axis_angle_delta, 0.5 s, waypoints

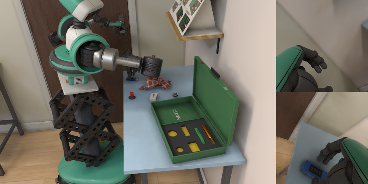R 335 52 32, -2 0 -100, 63 77 -1, 35, tips 15 22 124, 23 72 125, 6 73 125, -10 40 66, -21 39 59. L 418 389 192, 37 -10 -92, -89 23 -38, 36, tips 15 -22 124, 24 -73 125, 6 -72 125, -10 -40 66, -21 -39 60. Base. Camera -142 -1345 855, 29 79 -54, 92 -39 -7

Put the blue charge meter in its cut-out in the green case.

right position: -0.1 -0.1 -2.1; rotation: -0.13 -0.14 0.98 0.3; gripper: 3.5; thumb: 0.0 0.0 0.0; index: 0.1 0.0 0.0; middle: 0.0 -0.1 0.0; ring: 0.0 0.0 0.0; little: 0.0 0.0 0.0
left position: 0.0 0.0 0.0; gripper: 3.6; thumb: 0.0 0.0 0.0; index: 0.0 0.0 0.0; middle: 0.0 0.0 0.0; ring: 0.0 0.0 -0.1; little: 0.0 0.0 0.0
base: 0.0 0.0 0.0
